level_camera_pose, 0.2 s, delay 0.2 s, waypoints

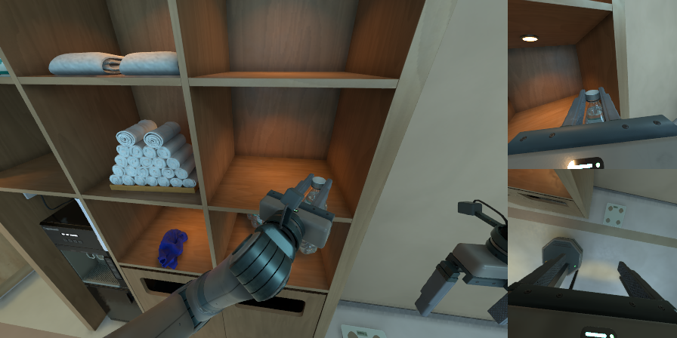R 413 434 197, 0 100 0, 99 0 -10, 128. L 156 250 386, 57 -1 82, 82 1 -57, 32. Base. Head 6 29. Camera 1638, 0 48 88, 100 0 0
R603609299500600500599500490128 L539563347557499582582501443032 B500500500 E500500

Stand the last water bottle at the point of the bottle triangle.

L542581347556499583583501444023
